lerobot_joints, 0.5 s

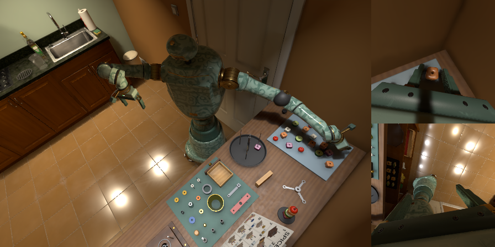R joints 136 53 -93 113 -106 134 -166, 365 -240 1241, 0 0 -100, 0 -100 0, 110. L joints -8 65 32 50 43 -81 96, 166 899 921, -27 64 -72, 92 39 0, 44. Torso joints 345. Base. Camera 885 408 1980, -50 -34 -80, -33 93 -19
{"right_j1.pos": 135.8, "right_j2.pos": 53.4, "right_j3.pos": -93.5, "right_j4.pos": 113.5, "right_j5.pos": -106.2, "right_j6.pos": 134.2, "right_j7.pos": -165.6, "right_grip.pos": 100, "left_j1.pos": -8.3, "left_j2.pos": 65.3, "left_j3.pos": 31.9, "left_j4.pos": 49.7, "left_j5.pos": 43.2, "left_j6.pos": -81.5, "left_j7.pos": 96.4, "left_grip.pos": 40, "t1.pos": 344.8, "forward.pos": 0.0, "left.pos": 0.0, "turn_left.pos": 0.0}

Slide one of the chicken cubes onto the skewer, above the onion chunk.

{"right_j1.pos": 135.8, "right_j2.pos": 53.5, "right_j3.pos": -93.5, "right_j4.pos": 113.5, "right_j5.pos": -106.2, "right_j6.pos": 134.2, "right_j7.pos": -165.6, "right_grip.pos": 100, "left_j1.pos": -3.5, "left_j2.pos": 64.8, "left_j3.pos": 26.1, "left_j4.pos": 44.8, "left_j5.pos": 40.9, "left_j6.pos": -76.5, "left_j7.pos": 95.7, "left_grip.pos": 38, "t1.pos": 344.8, "forward.pos": 0.0, "left.pos": 0.0, "turn_left.pos": 0.0}
